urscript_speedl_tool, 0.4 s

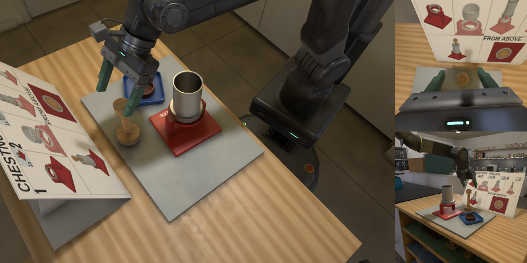R -138 517 391, -38 84 -39, -72 0 69, 80. Camera 700, 6 85 52, 100 -7 0

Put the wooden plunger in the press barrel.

speedl(in_tool([-0.053, 0.000, 0.085, 0.00, 0.00, 0.00]), a=5)
rq_move(113)
